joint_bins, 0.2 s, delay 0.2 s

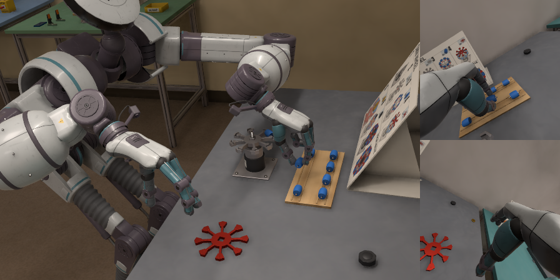R joints 65 85 -11 135 52 -76 55, 641 -417 201, 31 -12 -94, 94 -14 32, 119, tips 21 -14 152, 30 130 154, 6 130 155. L joints 114 33 -77 117 37 -93 84, 759 -2 76, 19 -6 -98, -98 -11 -18, 5, tips 21 -39 153, 24 -75 155, 9 -54 83. Torso joints 286. Camera 1196 -1034 815, -49 71 -50, 85 50 -13

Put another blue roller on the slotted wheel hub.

128 128 128 128 128 128 128 255 128 128 128 128 128 128 128 128 128 132 137 131 134 136 144 105 0 128 128 128 128 128 128 128 127 127 128
